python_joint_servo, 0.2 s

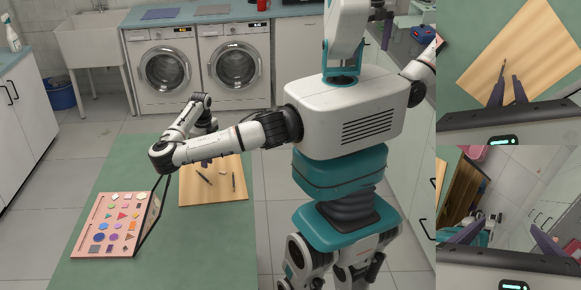R joints -2 131 36 106 -41 102 -144, 315 -307 391, 0 0 -100, 0 -100 0, 128. L joints 54 69 -55 117 79 -98 80, 384 335 66, -2 2 -100, 59 -81 -3, 22. Torso joints 397. Base. Camera -816 691 963, 79 -27 -55, -37 -92 -8
right.servo_j([-0.035, 2.280, 0.623, 1.858, -0.709, 1.785, -2.507])
right.gripper.move(0.128)
left.servo_j([0.942, 1.198, -0.961, 2.048, 1.381, -1.710, 1.405])
left.gripper.move(0.022)
torso.move(0.397)
base.move(0.000, 0.000, 0.000)

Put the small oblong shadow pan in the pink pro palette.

right.servo_j([-0.035, 2.281, 0.624, 1.856, -0.708, 1.786, -2.507])
left.servo_j([0.945, 1.156, -1.014, 2.124, 1.354, -1.682, 1.556])
